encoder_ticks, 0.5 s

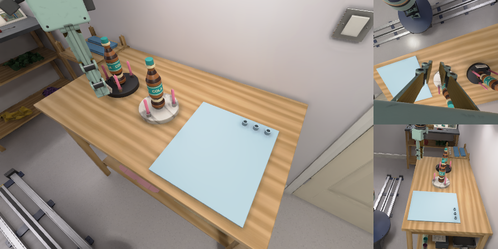R joints -13 17 127 0 36 39, 565 123 276, 0 0 -100, 44 90 0, 26. Torso joints 151. Camera 365 -294 567, 53 36 -76, 53 -85 -3
1900,2242,3488,2045,2461,2495,26,151

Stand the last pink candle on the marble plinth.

done
